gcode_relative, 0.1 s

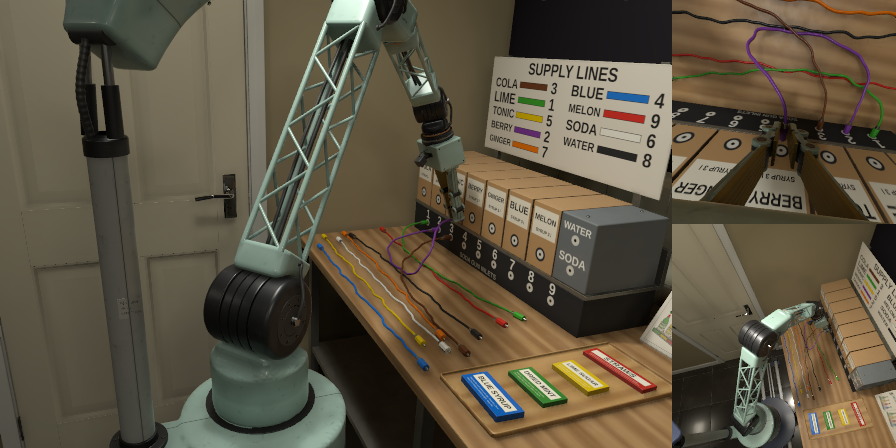R 534 -696 170, -1 -34 -94, 100 0 0, 14. Base. Camera -791 156 638, 89 -32 -32, -33 -94 2

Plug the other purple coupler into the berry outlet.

G91 G1 X-0.1 Y-0.7 Z-0.3 A0.0 B0.0 C0.0 S0.0
